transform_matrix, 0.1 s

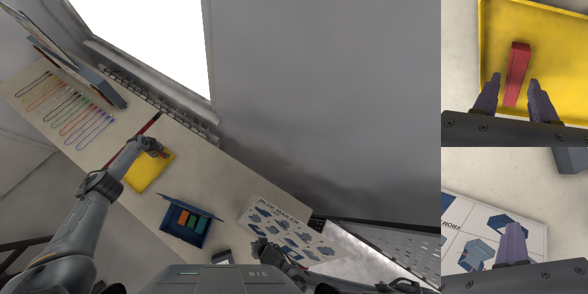R 39 -177 156, 0 0 -100, 0 100 0, 0. L 539 413 37, 14 19 -97, -80 61 0, 42. Base. Head 0 69. Camera 216 0 967, 36 0 -93, 0 -100 0
right matrix: -1.000 0.002 -0.001 0.039 0.002 1.000 -0.002 -0.177 0.001 -0.002 -1.000 0.156; gripper: 0.000
left matrix: -0.590 -0.795 0.143 0.539 -0.773 0.607 0.188 0.413 -0.236 0.001 -0.972 0.037; gripper: 0.042
base: 0.000 0.000 0.000
head: 0.000 1.200

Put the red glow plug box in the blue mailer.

right matrix: -1.000 0.002 -0.002 0.039 0.002 1.000 -0.001 -0.178 0.002 -0.001 -1.000 0.156
left matrix: -0.589 -0.795 0.144 0.539 -0.772 0.606 0.190 0.413 -0.238 0.000 -0.971 0.024
